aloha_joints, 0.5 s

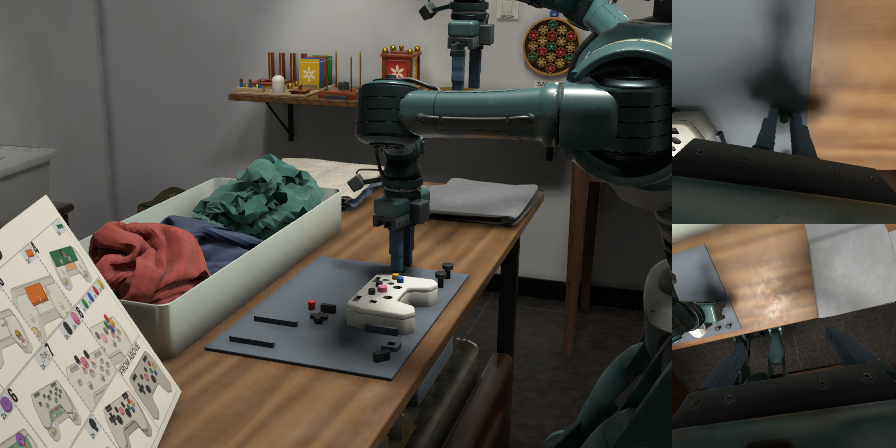R joints 122 60 -98 114 -67 102 -125, 378 -261 1130, 0 0 -100, 0 -100 0, 110. L joints 88 5 -109 85 90 -71 66, 426 -37 856, -1 0 -100, -25 -97 0, 19. Torso joints 402. Base. Camera -34 1413 1381, 36 -89 -29, -93 -37 -1
[1.544, 0.093, -1.901, 1.490, 1.576, -1.240, 1.148, 0.17, 2.135, 1.054, -1.702, 1.986, -1.167, 1.786, -2.183, 1.00, 0.402, 0.000, 0.000, 0.000]

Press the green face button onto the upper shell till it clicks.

[1.548, 0.095, -1.897, 1.495, 1.579, -1.244, 1.149, 0.00, 2.135, 1.054, -1.702, 1.986, -1.167, 1.786, -2.183, 1.00, 0.402, 0.000, 0.000, 0.000]
